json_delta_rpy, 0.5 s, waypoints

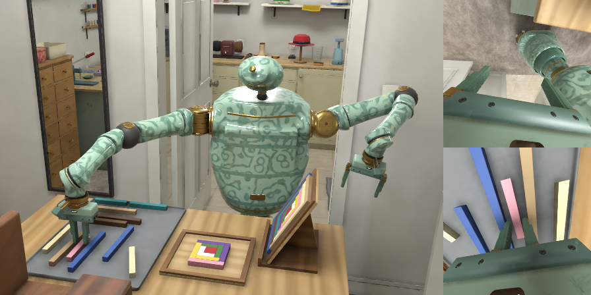R 568 -561 38, 0 0 -100, -13 -99 0, 23. L 259 361 111, -22 -15 -96, -21 -96 19, 110. Base. Camera 1842 -63 806, -94 -5 -33, -6 100 2

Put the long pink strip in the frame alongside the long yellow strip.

{"right": {"position": {"x": 0.5, "y": 0.9, "z": -7.4}, "rotation": {"roll": -0.6, "pitch": -0.3, "yaw": 0.0}}, "left": {"position": {"x": 0.2, "y": 0.3, "z": -0.3}, "rotation": {"roll": -0.1, "pitch": -0.2, "yaw": 0.1}}, "base": {"forward": 0.1, "left": 0.5, "turn_left": 0.0}}
